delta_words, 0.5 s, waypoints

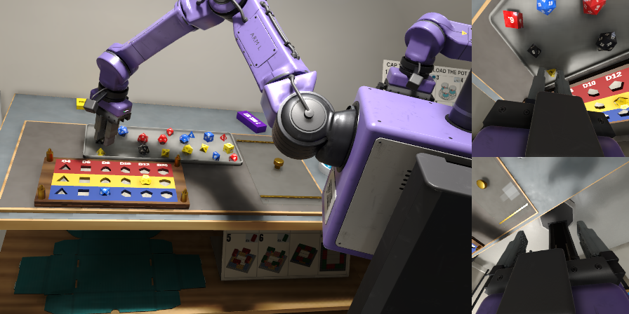R 448 405 963, 0 100 0, 99 0 -15, 94. L -223 608 1033, -12 99 7, 86 14 -50, 22. Base. Camera 1519, 10 50 86, 98 -19 0

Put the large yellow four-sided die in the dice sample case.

R right 1 L left 1 down 28 B500500500
